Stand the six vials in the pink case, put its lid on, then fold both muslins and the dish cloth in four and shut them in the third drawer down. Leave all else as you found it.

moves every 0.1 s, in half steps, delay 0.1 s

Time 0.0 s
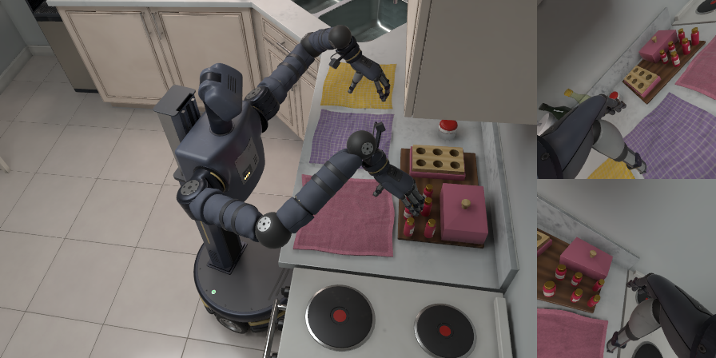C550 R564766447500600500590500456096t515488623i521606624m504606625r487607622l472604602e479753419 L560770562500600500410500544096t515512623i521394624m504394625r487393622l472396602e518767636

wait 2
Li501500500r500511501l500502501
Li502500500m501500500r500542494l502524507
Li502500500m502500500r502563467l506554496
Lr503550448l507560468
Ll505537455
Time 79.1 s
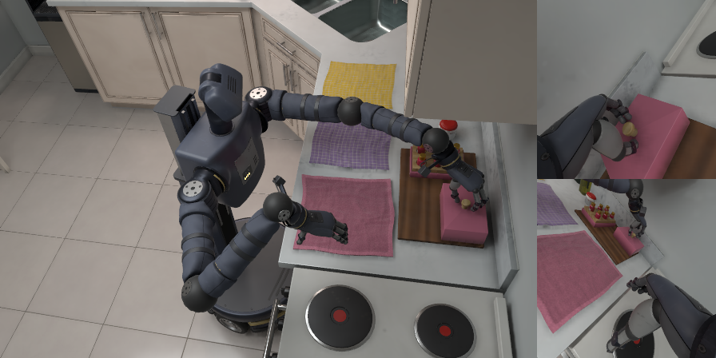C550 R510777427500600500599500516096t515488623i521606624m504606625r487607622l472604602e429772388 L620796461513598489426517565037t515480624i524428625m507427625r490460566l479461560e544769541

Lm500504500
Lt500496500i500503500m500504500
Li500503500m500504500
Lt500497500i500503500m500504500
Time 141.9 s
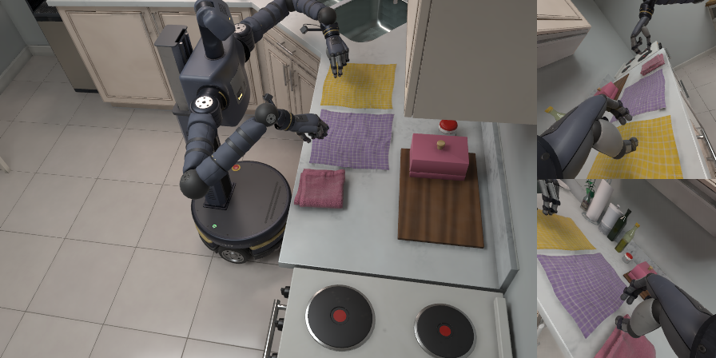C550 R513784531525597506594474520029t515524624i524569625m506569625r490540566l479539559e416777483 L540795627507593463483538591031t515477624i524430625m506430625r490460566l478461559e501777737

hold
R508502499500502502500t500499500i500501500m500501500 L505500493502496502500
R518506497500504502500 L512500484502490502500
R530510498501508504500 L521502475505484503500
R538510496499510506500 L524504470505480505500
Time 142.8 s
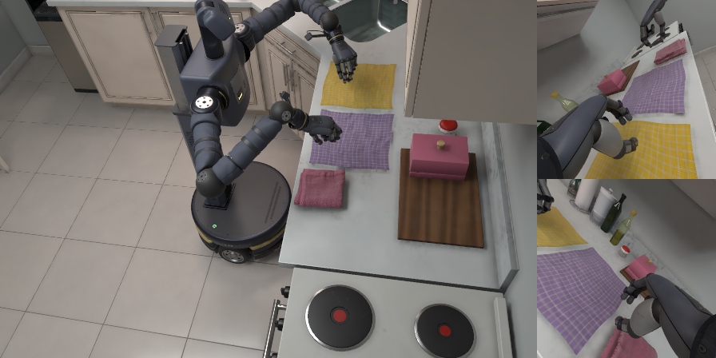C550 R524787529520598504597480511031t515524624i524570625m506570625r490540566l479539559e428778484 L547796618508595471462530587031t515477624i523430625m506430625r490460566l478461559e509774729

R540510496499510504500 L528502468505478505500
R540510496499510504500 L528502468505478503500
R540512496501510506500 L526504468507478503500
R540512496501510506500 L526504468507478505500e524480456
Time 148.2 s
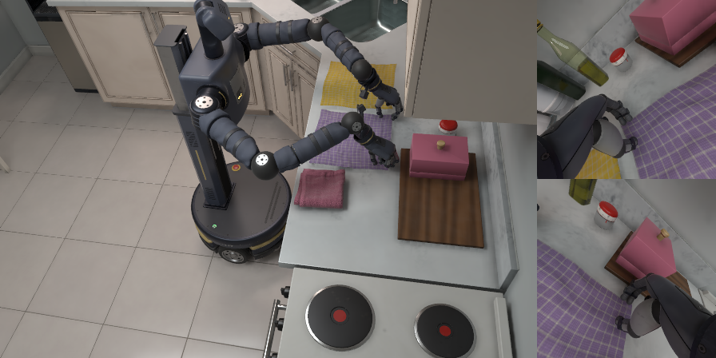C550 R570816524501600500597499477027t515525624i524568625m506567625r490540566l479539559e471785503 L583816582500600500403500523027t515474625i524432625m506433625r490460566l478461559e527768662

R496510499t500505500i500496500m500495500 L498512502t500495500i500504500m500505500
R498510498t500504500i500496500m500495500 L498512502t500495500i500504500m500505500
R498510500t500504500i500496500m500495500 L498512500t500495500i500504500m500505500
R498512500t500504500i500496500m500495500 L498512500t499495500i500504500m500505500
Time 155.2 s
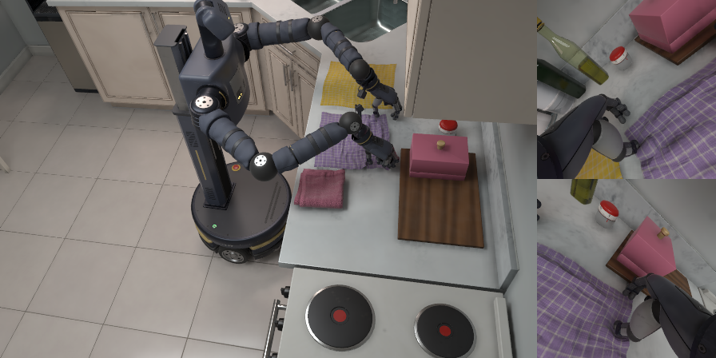C550 R568816524500600500597500477047t515518624i523579625m506580625r490540566l479539560e470785502 L582816583500600500403500523044t515483624i523420625m506426625r490460566l479461559e527768664

R504506497t505541479i498477494m500479493r500500497l501500497 L506508501t501479497i500501500m500509498r500500498l500499498
R504504497t498472508i501507502m500507504r500500502l500500502 L504508501t503466492i499506499m499514496r500500497l501500497
R506504497r500500502l500500502 L504506501t503467489i499511498m499515495r500500497l501499497
L506506501t499516504i500501501m500491503r500500502l500500502
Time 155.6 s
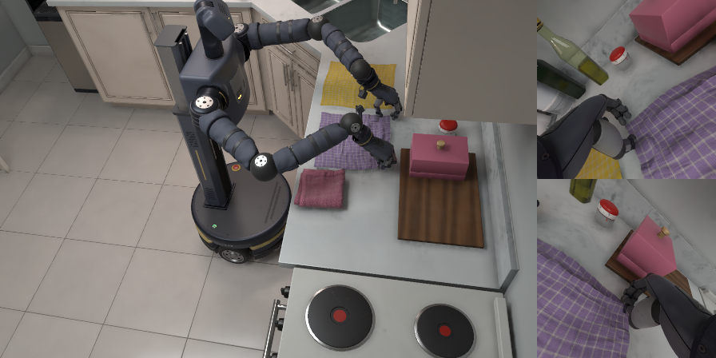C550 R569816523500600500597500477000t518554614i522563623m506561620r490540563l479539557e470785502 L583816582500600500403500523021t516465621i523425625m506434623r490460564l479461558e527768663

R504508499t499484502i501510502r500500502l500500501 Lt498527507r500500502l500500502
R502510500t500489500m501502500 L502506500i501493502r500500502
Rt500491500i500504500r500500501 Lt500512501i501493501r500500501l500500501
Rt500493500 Lt500507501i501495501m501497500
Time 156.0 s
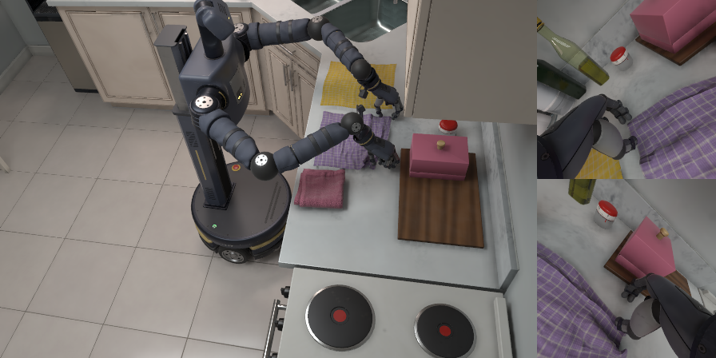C550 R569816523501600500597499477039t515521624i524575626m506575625r490540566l479539559e471785502 L583816583500600500403500523034t515477624i523428625m506427625r490460565l479461559e527768663

hold
Rt500497501i501501500m499500500
Rt500498501 Lt500503500i500496500
Rt500499501 Lm500501500
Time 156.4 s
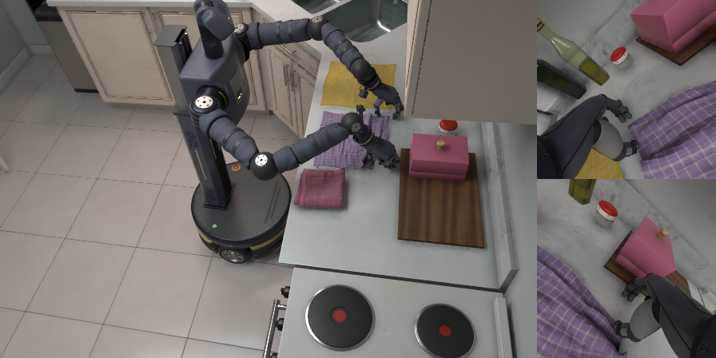C550 R569816523501600500597499477045t515516624i524577625m506575625r490540566l479539560e471785502 L583816583500600500403500523041t515481624i524426626m507424625r490460566l478461560e527768663

Rt501505500i499497500m500497500
Rt502519497i498491499m500491498r500500497l500500498
R500510500499500496500t503536489i498482496m500483494 L500510500499500496500i500498500
R502508500499500490500t506550475i497473491m499475489r500500497l501500497 L502508500499500490500i500499500m499500500
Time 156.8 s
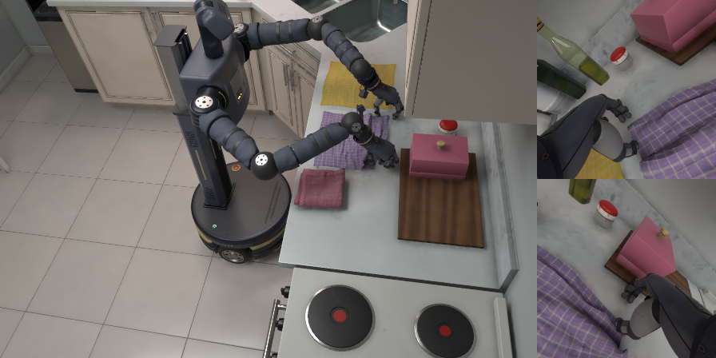C550 R569816523501600500597499477028t516527623i523571625m506569624r490540565l479539558e471785502 L583816583501600500403501523043t515482624i524424626m507425625r490460566l478461560e527768663

R504506497496500488500t505539477i498475491m499478490r500500497l501501497 L502508500498500488500t500501501i500501500
R507500495496500488500t503521487i498482493m500485494r500500497 L504510499499500490500i500503500
R509500495499500490500t503519489i498480493m500491498r500500497l500500498 L508510499499500494500t501499501
R511502494499500490500t498478511i501504503m501515511r500500505l500499504 L510510501t501497500
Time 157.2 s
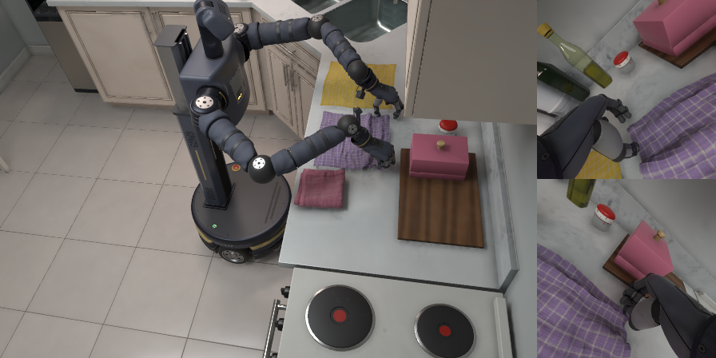C550 R570817522509600498597491477000t517554614i522559622m505545615r490540561l479540555e468786501 L584815582508600498403508523045t514485625i524424626m506425625r490460566l478461560e528768665

R511504492i501503503m501516510 L510510499
R511506494i499503502m501515508r499501504 L510508499t501494500
R511508494m500506502 L510508499t501494500
R511512492t498490502 L510508499t501494500
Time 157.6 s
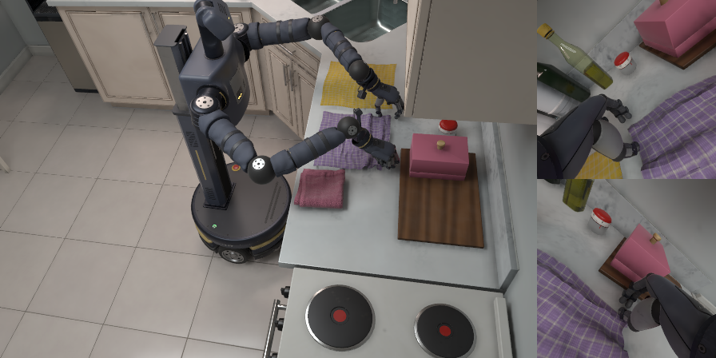C550 R572816521513599497597487478007t517539623i524561626m507561625r490540566l479539559e468787500 L585815582508600498403508523043t515483625i524425626m506425625r490460566l478461560e528768664

R511512490t497490502 L510508499
R511512490t497491502 L512508498t500496499
R513512490t496493502 L512508498
R512512488 L510508497
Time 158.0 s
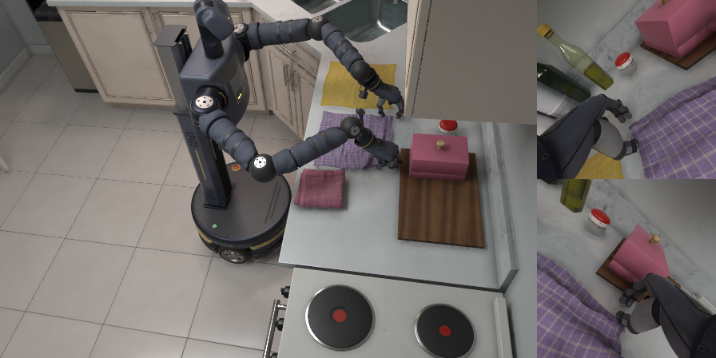C550 R574815521513599498597487478015t518532624i524561626m507561625r490540566l479539559e469786501 L587815582508600498403508523039t516479624i524425626m506425625r490460566l478461560e528769664

R510512488t495497501 L510506497t499500500
R510512488t494499500 L512506496
R510512488t494501500 L512508496t500501500
R510510488t494502499 L510508497
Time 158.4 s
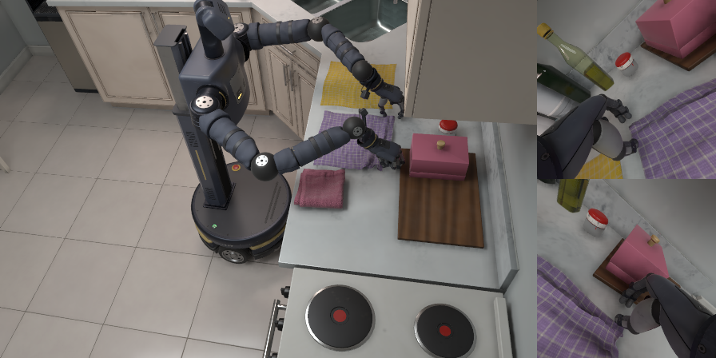C550 R576815519512599498597488478019t516527626i524561626m507561625r490540566l479539559e471786503 L588815582508600498403508523039t515479624i524425626m506425625r490460566l478461560e527769663

Rt495503499
Rt497504499 Lt500499500
L504510499
Rt499504499
Rt500503499
Rt501503499 Lt501499501
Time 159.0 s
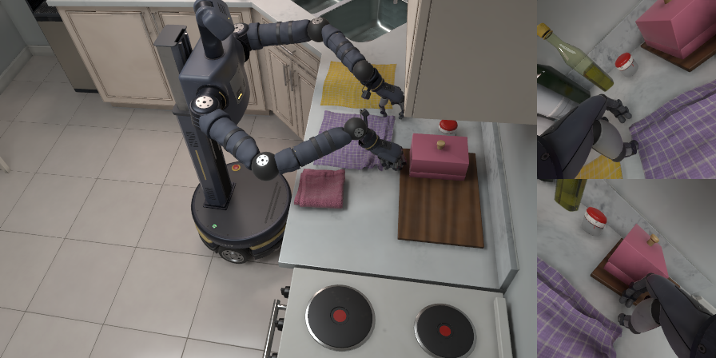C550 R577815518512599497597487478015t512532624i524561626m507561625r490540566l479539559e471786503 L589815582508600498403508523041t514481624i524425626m506425625r490460566l478461560e527769662

R504504497t502502500 L504508499
R502496500 L504502499
R498486502t502501500 L502496498
R489480506501500504500t502499500 L495486497500498500500t502498500
R475480512501500508500 L489478496
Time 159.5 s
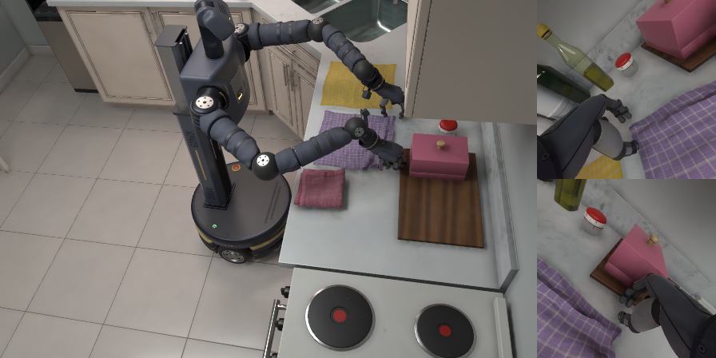C550 R577814518512599497597488478013t514534624i524561626m507561625r490540566l479539559e471785503 L589815582508600498403508523041t515481625i524425626m506425625r490460566l478461560e527769662

R466482517501500508500 L483478492501500504500t500500499
R466486519501500508500 L478484491501500506500
R470492517501500508500 L480490491
R476494514503500508500 L483492492501500504500t499501500
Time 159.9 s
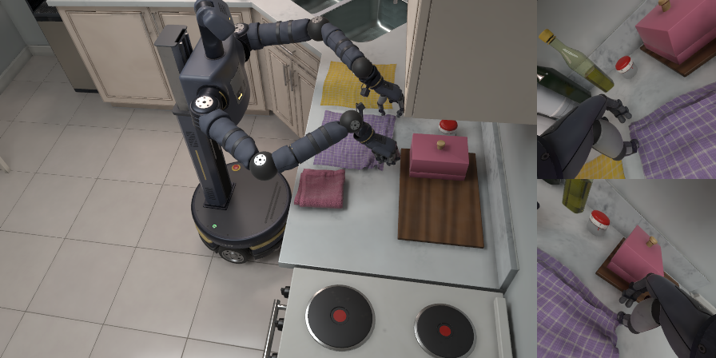C550 R571810522507600498597493477014t515533624i524561626m507561625r490540566l479539559e470783501 L586811580505600499403505522040t516480624i524425626m506425625r490460566l478461560e527767661

R483496511503500506500 L487494494
R489496506501500504500 L491494495500500502500
R494498503
hold
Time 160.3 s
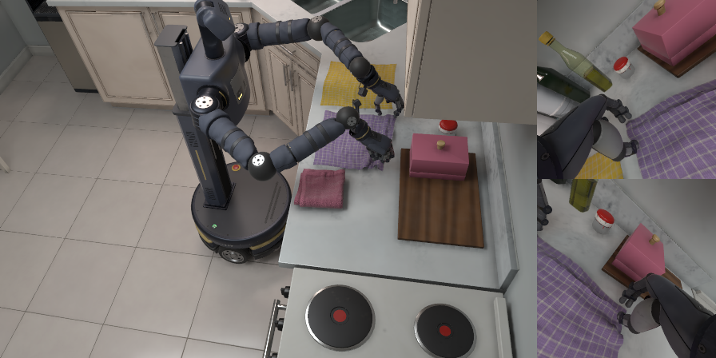C550 R566809524503600499597497477014t515533624i524561626m507561625r490540566l479539559e469782501 L583810579503600499403503522041t515481624i524425626m506425625r490460566l478461560e527766660

hold
hold
Lt500505501i499494501m500507497
Lt500515502i496483502m499518485
Lt500524500i495475499m499528466
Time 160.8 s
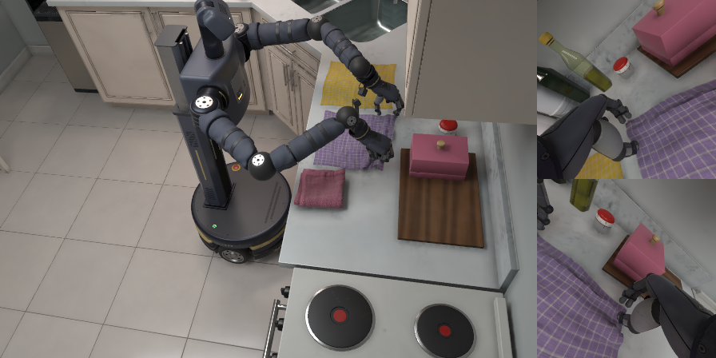C550 R566809524502600499597498477014t515533624i524561626m507561625r490540566l479539559e469782501 L583810579503600499403503522043t515484625i523421626m506430623r490460566l478461560e527766660

Lt500525498i494477497m501523460
Li495486496m501511468
hold
Lm500500493
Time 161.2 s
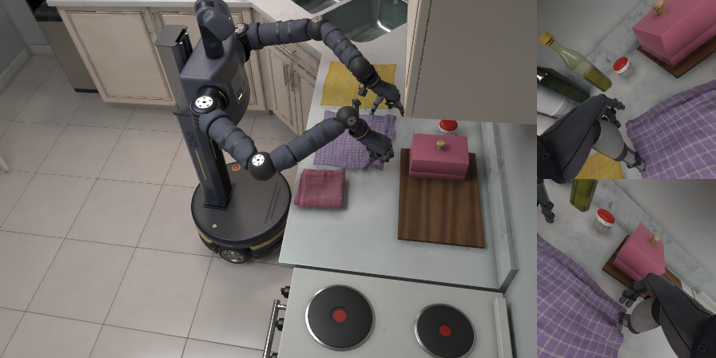C550 R566809524502600499597498477014t515533624i524561626m507561625r490540566l479539559e469782501 L583810579503600499403503522070t515511623i516395624m506457578r490460566l478461560e527766660

hold
Ri500501500
Rt500493502i500509502m499495496
Rt500478503i498524503m498484482
Rt500465501i497535500m499483465
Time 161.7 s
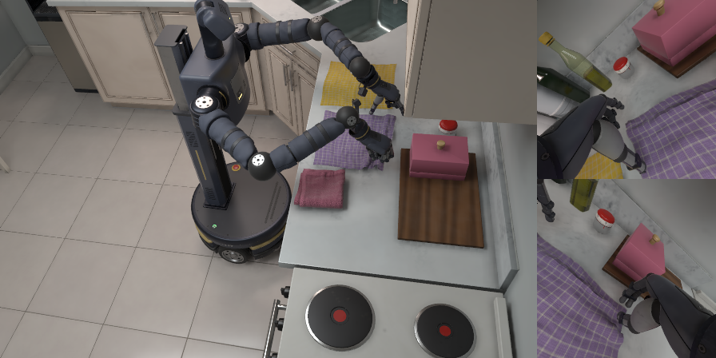C550 R566809524502600499597498477016t515531625i524564626m506560624r490540566l479539559e469782501 L583810579503600499403503522072t515512623i516394623m506456574r490460566l478461560e527766660

Rt500464497i493533496m502489460
Rt500476496m502498470
Ri495509497m500500486
Rm500501494
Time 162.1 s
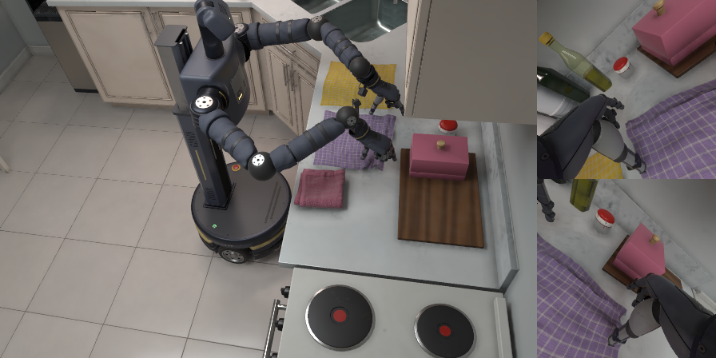C550 R566809524502600499597498477066t515492624i518603625m506543580r490540566l479539559e469782501 L583810579503600499403503522072t515512623i516394623m506456574r490460566l478461560e527766660

hold
Rt500504501i499496501 Lt500492501i499510502
Rt500512501i500488502 Lt500484501i499519502
Rt500515501i500488501 Lt500485501
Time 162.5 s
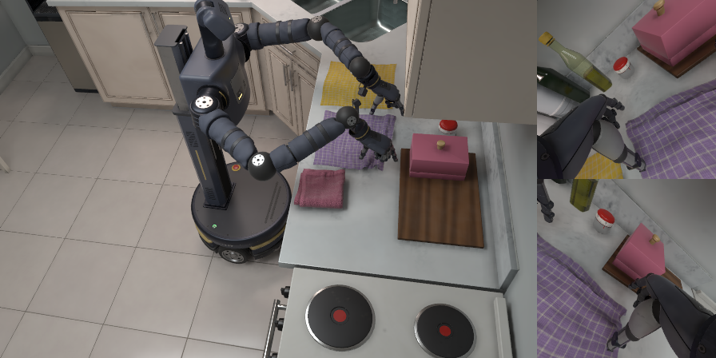C550 R566809524502600499597498477068t515491624i515603625m506544574r490540566l479539559e469782501 L583810579503600499403503522064t515507624i515400625m506456574r490460566l478461560e527766660

Rt500512500i500487500 Lt500488500i500513500
Rt500511500i500489500 Lt500487500i500512500
Rt500513500i500488500 Lt500492500i500507500
Rt500513500i500488500 Lt501485499i502513499m500500499r500500499l500500499
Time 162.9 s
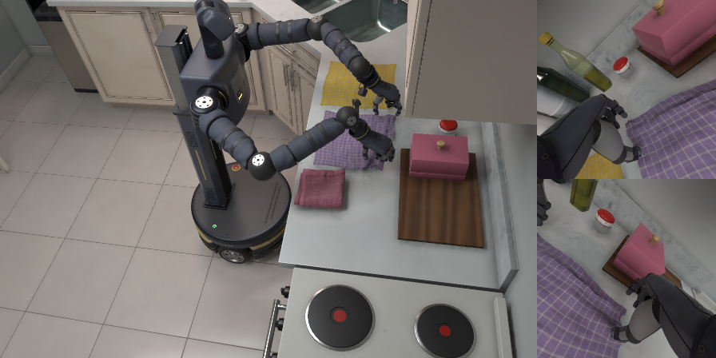C550 R566809524502600499597498477042t515508625i515586625m506544574r490540566l479539559e469782501 L583810579503600499403503522036t515489624i515420625m506456574r490460566l478461560e527766660

Rt500511500i500488500 Lt500499500i500503500m501500500r499500500l501500500
Rt500508500i500495500 Lt500498500i500501500
Rt500501500i500495500 Lt501489498i501512498m500500499r500499500
Rt500502500 Lt502471493i503529492m500500497r500500497l500500497
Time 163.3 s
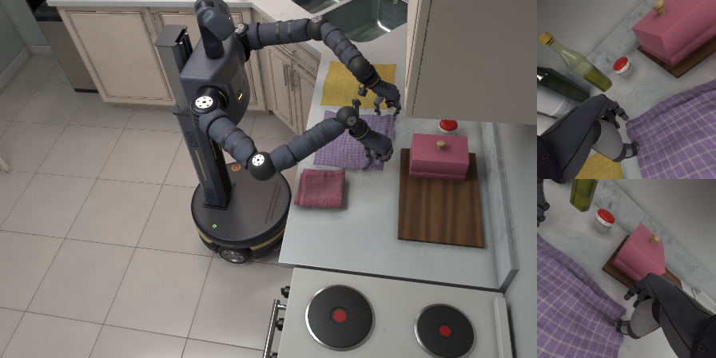C550 R566809524502600499597498477023t515521625i515574625m506544574r490540566l479539559e469782501 L583810579503600499403503522027t515483624i515425625m507457574r490460566l479461559e527766660

Rt501509498i501489498m500500499 Lt500501500i500497500m499500500r501500500l500501500
Rt500502500i500499500m500500501 Lr500500501l500500501
Rm500500501 Lm500500502
hold
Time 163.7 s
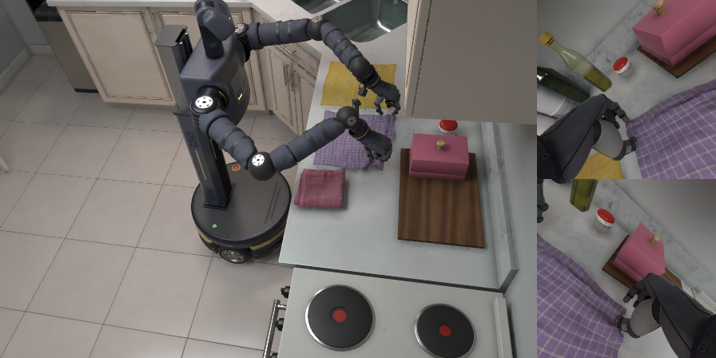C550 R566809524502600499597498477016t516525624i516568625m506544574r490540566l479539559e469782501 L583810579503600499403503522021t515478624i516428625m506457574r490460566l479461559e527766660

hold
hold
R498502502 L500502500
hold
R500502500 L498502500
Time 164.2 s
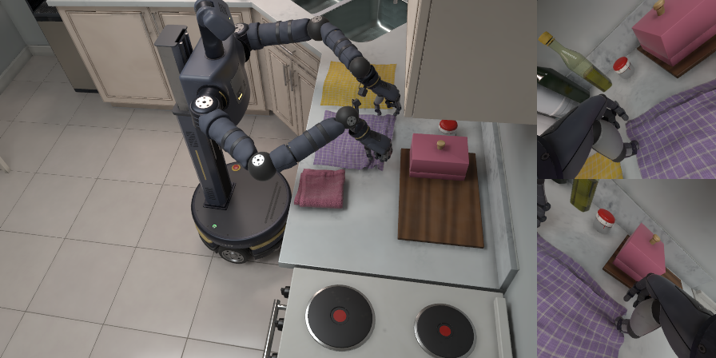C550 R566810524502600499597498477020t515523625i515571625m506544575r490540566l479539559e469782500 L583810579503600499403503522026t515482624i516425625m506457574r490460566l479461560e527766660

R500502500 L498502500
hold
R498502500 L500502502
R498504500 L500502502
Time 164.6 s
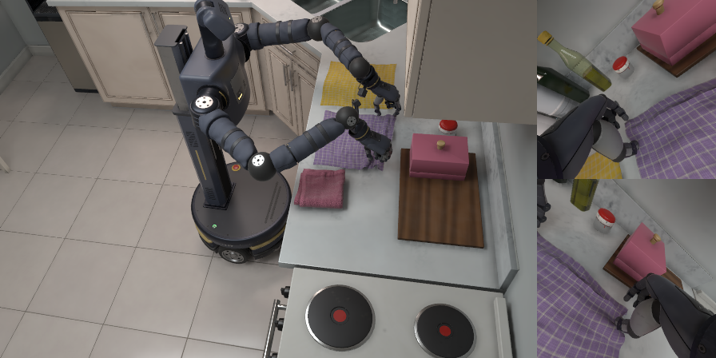C550 R566810524502600499597498477020t515523625i515571625m506544575r490540566l479539559e469782500 L583810579503600499403503522026t515482624i516425625m506457574r490460566l479461560e527766660

L500502500500500502500
R500502500 L500502500
R500502500 L498502500
L498502500
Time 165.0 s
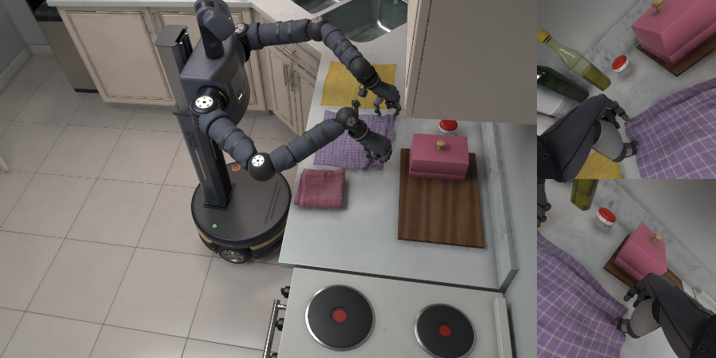C550 R566811524502600499597498477020t515523625i515571625m506544575r490540566l479539559e468783500 L583811579502600499403502522026t515482624i516425625m506457574r490460566l479461560e527767660

R500502500
R500502500 L500502500
R498504500
L498502500
